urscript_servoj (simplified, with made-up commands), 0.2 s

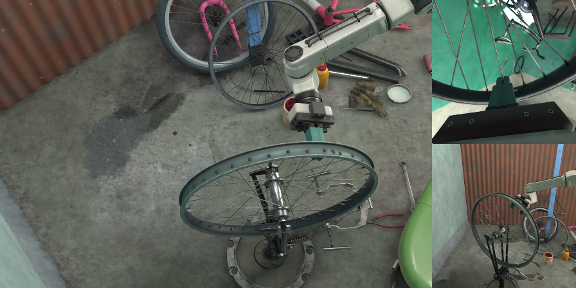R joints 60 27 -117 88 118 -75 -126, 478 301 793, -62 79 -3, -73 -58 -36, 3. Torso joints 508. Camera 266 839 1761, 38 -38 -84, -82 -56 -11
servoj([1.0465, 0.4693, -2.0411, 1.5281, 2.0544, -1.3078, -2.1974])
rq_move(247)
set_torso([0.508])

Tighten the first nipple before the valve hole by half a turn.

servoj([1.2222, 0.4550, -2.1749, 1.5315, 2.1307, -1.2330, -2.3022])
rq_move(255)
